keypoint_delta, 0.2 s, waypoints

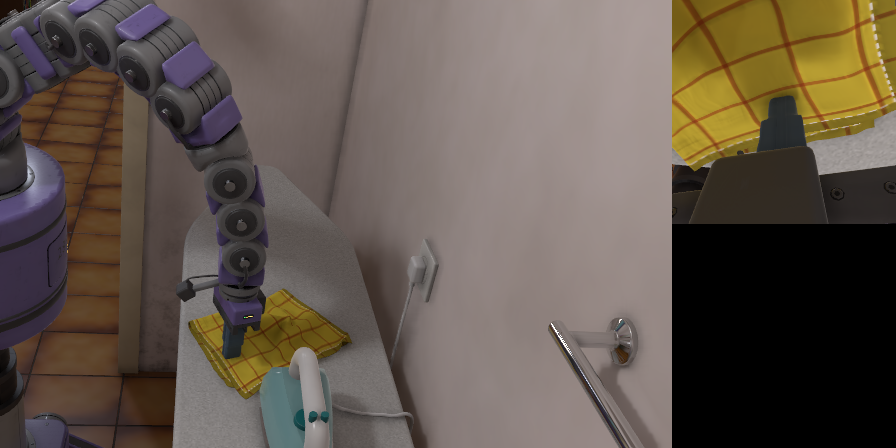R -44 847 996, 1 100 -1, 47 -1 -88, 0. Base. Camera 1742, 8 49 87, 99 -16 0

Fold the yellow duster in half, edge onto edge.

R490501506500500501500500501 B500500500
